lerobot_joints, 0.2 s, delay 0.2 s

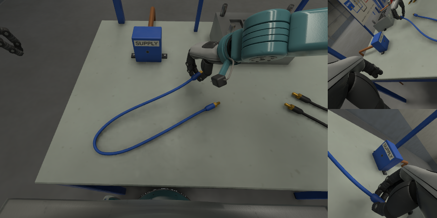R joints 115 42 -110 123 54 -52 60, 499 -92 73, 11 -2 -99, 80 59 7, 12, tips 15 33 124, 23 60 125, 6 60 124. L joints 39 69 5 101 97 -96 -31, 447 421 166, 1 0 -100, -65 76 0, 96, tips 15 12 123, 21 -104 125, 4 -107 125. Torso joints 233. Base. Head 1 59. Camera 164 2 421, 52 1 -86, 2 -100 0
{"right_j1.pos": 115.0, "right_j2.pos": 41.9, "right_j3.pos": -110.4, "right_j4.pos": 123.2, "right_j5.pos": 54.1, "right_j6.pos": -51.8, "right_j7.pos": 59.6, "right_grip.pos": 12, "right_thumb_x.pos": 14.9, "right_thumb_y.pos": 33.2, "right_thumb_z.pos": 124.0, "right_index_x.pos": 23.3, "right_index_y.pos": 59.9, "right_index_z.pos": 125.3, "right_middle_x.pos": 6.0, "right_middle_y.pos": 59.8, "right_middle_z.pos": 124.4, "left_j1.pos": 39.3, "left_j2.pos": 68.8, "left_j3.pos": 5.4, "left_j4.pos": 100.8, "left_j5.pos": 97.4, "left_j6.pos": -95.9, "left_j7.pos": -31.0, "left_grip.pos": 100, "left_thumb_x.pos": 15.3, "left_thumb_y.pos": 12.3, "left_thumb_z.pos": 123.0, "left_index_x.pos": 21.3, "left_index_y.pos": -103.7, "left_index_z.pos": 124.9, "left_middle_x.pos": 3.9, "left_middle_y.pos": -106.8, "left_middle_z.pos": 124.7, "t1.pos": 232.8, "forward.pos": 0.0, "left.pos": 0.0, "turn_left.pos": 0.0, "pan.pos": 1.2, "tilt.pos": 59.0}

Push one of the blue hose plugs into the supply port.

{"right_j1.pos": 115.0, "right_j2.pos": 42.0, "right_j3.pos": -110.4, "right_j4.pos": 122.9, "right_j5.pos": 54.4, "right_j6.pos": -51.6, "right_j7.pos": 59.3, "right_grip.pos": 0, "right_thumb_x.pos": 15.7, "right_thumb_y.pos": 49.4, "right_thumb_z.pos": 118.2, "right_index_x.pos": 22.0, "right_index_y.pos": 51.1, "right_index_z.pos": 122.3, "right_middle_x.pos": 5.5, "right_middle_y.pos": 52.1, "right_middle_z.pos": 121.3, "left_j1.pos": 39.7, "left_j2.pos": 68.7, "left_j3.pos": 4.9, "left_j4.pos": 100.6, "left_j5.pos": 97.3, "left_j6.pos": -95.9, "left_j7.pos": -31.0, "left_grip.pos": 100, "left_thumb_x.pos": 15.2, "left_thumb_y.pos": 12.0, "left_thumb_z.pos": 123.1, "left_index_x.pos": 21.4, "left_index_y.pos": -105.5, "left_index_z.pos": 124.3, "left_middle_x.pos": 3.8, "left_middle_y.pos": -106.6, "left_middle_z.pos": 124.7, "t1.pos": 232.7, "forward.pos": 21.1, "left.pos": -7.4, "turn_left.pos": -0.1, "pan.pos": 1.1, "tilt.pos": 59.0}
